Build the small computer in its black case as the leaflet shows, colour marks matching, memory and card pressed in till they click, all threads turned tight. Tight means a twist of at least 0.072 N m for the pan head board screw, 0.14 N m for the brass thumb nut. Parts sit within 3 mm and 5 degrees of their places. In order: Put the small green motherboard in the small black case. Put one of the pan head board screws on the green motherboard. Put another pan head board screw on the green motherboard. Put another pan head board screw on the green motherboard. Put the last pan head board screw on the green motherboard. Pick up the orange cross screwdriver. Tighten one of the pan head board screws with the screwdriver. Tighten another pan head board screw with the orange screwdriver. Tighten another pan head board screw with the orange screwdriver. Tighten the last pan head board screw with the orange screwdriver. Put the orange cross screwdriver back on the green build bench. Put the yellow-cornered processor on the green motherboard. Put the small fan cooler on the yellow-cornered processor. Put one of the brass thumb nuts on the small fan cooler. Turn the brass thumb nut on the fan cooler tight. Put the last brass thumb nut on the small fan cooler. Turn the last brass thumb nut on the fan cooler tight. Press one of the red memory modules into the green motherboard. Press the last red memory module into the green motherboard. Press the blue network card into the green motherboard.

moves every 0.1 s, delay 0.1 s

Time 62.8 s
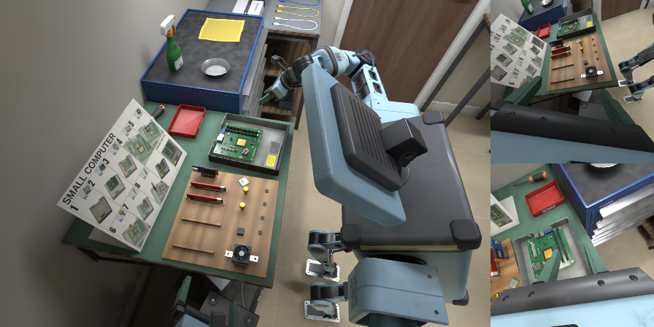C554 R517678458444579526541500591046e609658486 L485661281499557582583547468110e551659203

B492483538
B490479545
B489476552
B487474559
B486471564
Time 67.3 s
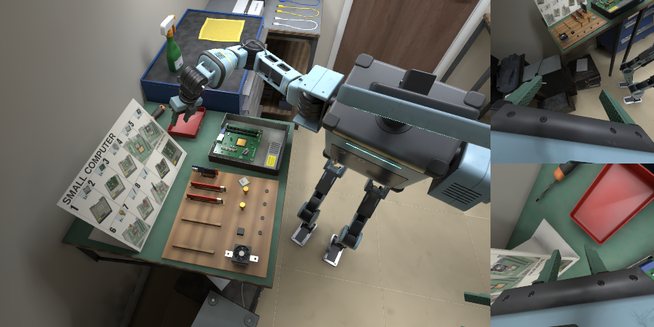C554 R434695444463593502576529558046e506657499 L619661273425557533563547562110e716659299

R474511536494528498500
R474513535494528499500
R471513537493531500500
R468514539493533501500e487504489
R466514540493535502500e486506487
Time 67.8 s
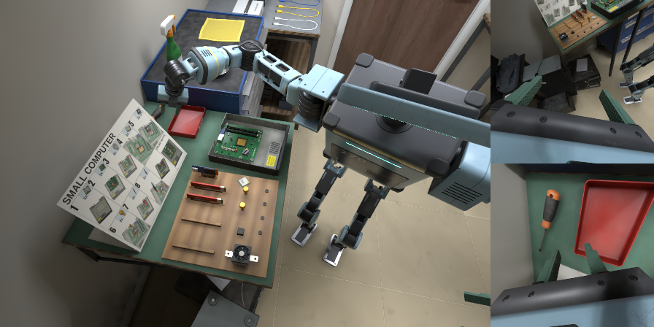C554 R419702464469595510595530504046e502657495 L619661273425557533563547562110e717659299

R467513538493533503500
R474509530495527503500
R482507521497519502500
R491503510498510501500
hold
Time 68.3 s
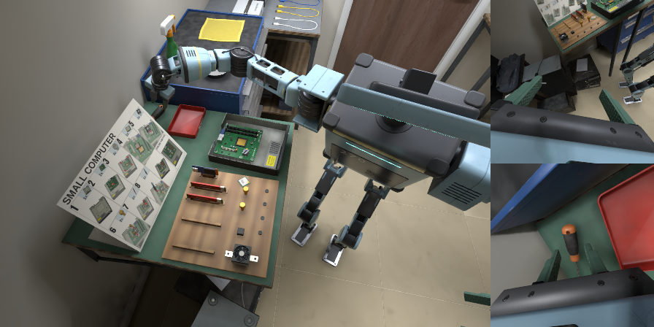C554 R405707480472595515584531456046e496658488 L619661273425557533563547562110e717659299

hold
R500500500
hold
hold
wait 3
R497505499501500502494
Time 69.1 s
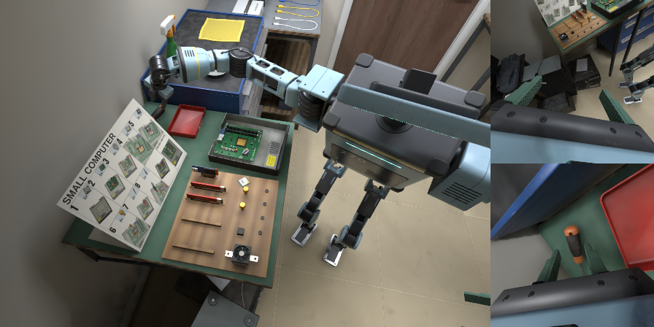C554 R405707480472595515584532455046e496658489 L619661273425557533563547562110e717659299

R494511499501500503500
R494518501
R494521502
R495520502
R496517502
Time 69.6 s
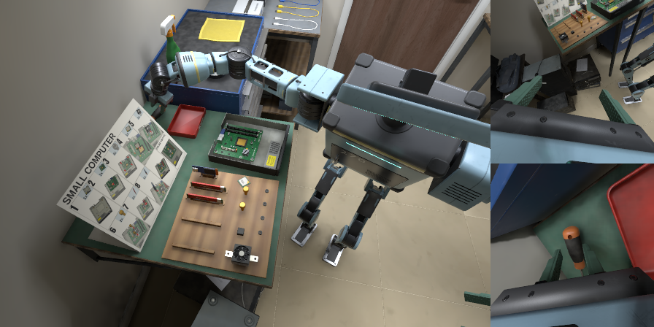C554 R402716481470594516583534455040e494659487 L619661273425557533563547562110e717659299

R498514501
R498511501
R499507501
R499504500
R499503500501500500500
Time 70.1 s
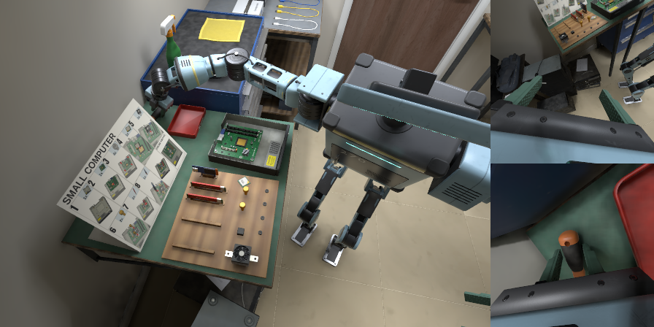C554 R401721481470594516583534455039e493659485 L619661273425557533563547562110e717659299

hold
hold
R499503500500500500461
hold
hold
hold
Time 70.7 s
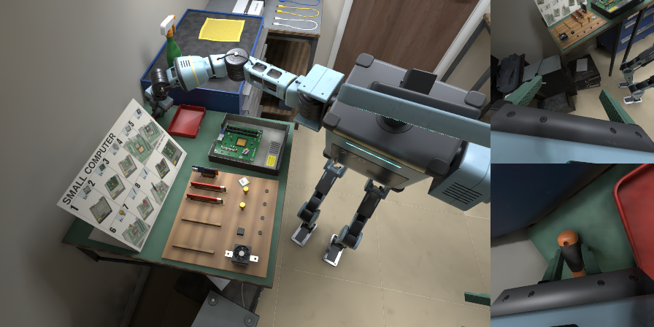C554 R401721481470594516583534455033e493659485 L619661273425557533563547562110e717659299

hold
hold
R499490501
R500478502501498500500
R505471506503491501500
R510471510506481501500e518500520
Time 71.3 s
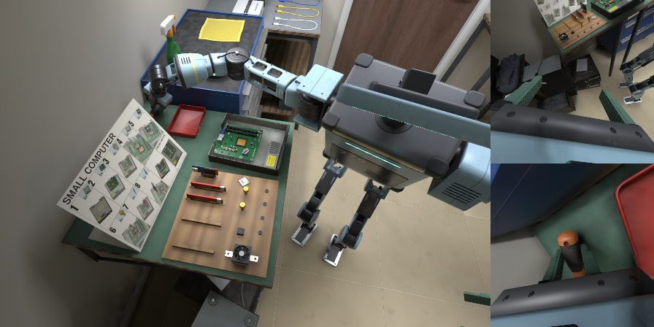C554 R402714482469593517585536461033e495658488 L619661273425557533563547562110e717659299

R515475506506473498500e518499519
R518481495504467495500e516498516
R521484487503465493500e514498513
R524485482501464492500e511499510
R526487477500464493500e510500509
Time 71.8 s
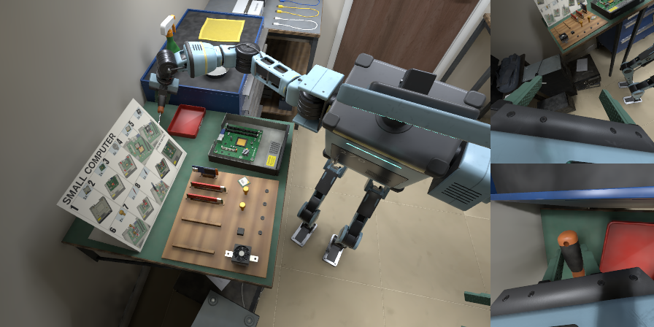C554 R412703479470595504594528520033e503658496 L619661273425557533563547562110e716659299

R528488472499465494500e511500509
R531488466498464495500e509500508
R533489460497464496500e509502507
R532491455496467499500e508502506
R530492452495471501500e505504504
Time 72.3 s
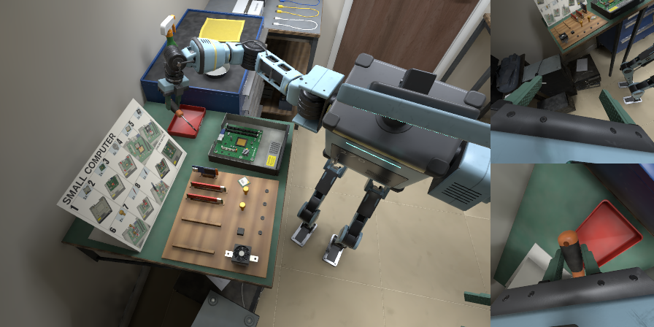C554 R429697460481597484564524573033e508658501 L619661273425557533563547562110e716660299

R526492451495476503500e504504503
R524493450496480505500e501504501
R520494451496484506500
R516494454497487507500
R515495456498488509500
